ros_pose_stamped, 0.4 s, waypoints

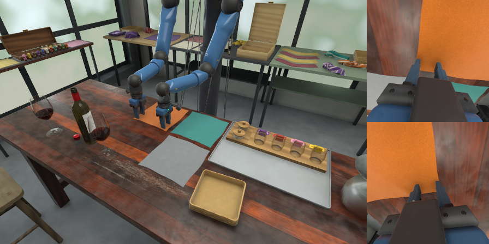R 569 -91 20, 0 0 -100, 100 8 0, 40. L 551 104 20, 0 0 -100, -100 -8 0, 39. Base. Camera 1246 762 724, -64 -49 -59, -60 80 -1
right_pose: {position: {x: 0.5685, y: -0.0915, z: 0.0199}, orientation: {x: 0.677, y: 0.736, z: 0.000, w: 0.002}}
right_gripper: {position: 0.0401}
left_pose: {position: {x: 0.5508, y: 0.1037, z: 0.0196}, orientation: {x: 0.735, y: -0.678, z: -0.001, w: 0.001}}
left_gripper: {position: 0.0392}
base: {forward: 0.0000, left: 0.0000, turn_left: 0.000}

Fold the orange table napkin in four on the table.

right_pose: {position: {x: 0.5686, y: -0.0916, z: 0.0145}, orientation: {x: 0.677, y: 0.736, z: 0.000, w: 0.002}}
left_pose: {position: {x: 0.5512, y: 0.1037, z: 0.0135}, orientation: {x: 0.735, y: -0.678, z: 0.000, w: 0.000}}
base: {forward: 0.0000, left: -0.0001, turn_left: 0.000}
